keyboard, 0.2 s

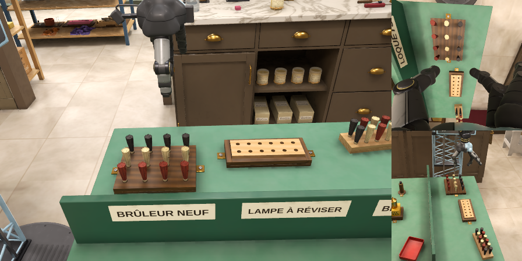R -76 323 662, 0 100 0, 1 0 100, 70, tips 0 -52 176, 30 125 157, 0 41 178, -30 125 157. Base. Camera 574, -2 59 81, 100 4 0

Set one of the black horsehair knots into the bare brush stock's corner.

> a1 f4 s3 x12 thumb 0 7 0
